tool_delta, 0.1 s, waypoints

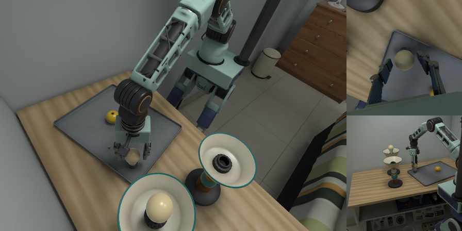R -46 579 299, -1 100 0, -99 -1 -11, 74. Camera 667, 13 75 65, 99 -17 0

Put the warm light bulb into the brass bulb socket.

R500500500500500499471
